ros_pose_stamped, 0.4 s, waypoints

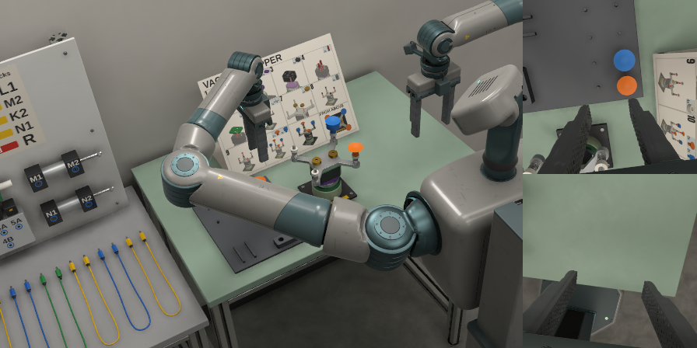R 445 -100 178, 0 0 -100, 9 -100 0, 84. L 582 329 167, -1 -1 -100, 100 10 -1, 49. Base. Camera -773 725 1355, 71 -21 -67, -37 -92 -11
right_pose: {position: {x: 0.4454, y: -0.1005, z: 0.1781}, orientation: {x: -0.999, y: -0.043, z: 0.001, w: 0.001}}
right_gripper: {position: 0.0839}
left_pose: {position: {x: 0.5822, y: 0.3286, z: 0.1673}, orientation: {x: 0.671, y: 0.741, z: -0.005, w: 0.001}}
left_gripper: {position: 0.0486}
base: {forward: 0.0000, left: 0.0000, turn_left: 0.000}

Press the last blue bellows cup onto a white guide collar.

right_pose: {position: {x: 0.4456, y: -0.1002, z: 0.1781}, orientation: {x: -0.999, y: -0.043, z: 0.001, w: 0.001}}
left_pose: {position: {x: 0.6104, y: 0.3828, z: 0.0885}, orientation: {x: 0.671, y: 0.742, z: 0.000, w: 0.001}}
base: {forward: 0.0000, left: -0.0001, turn_left: 0.000}
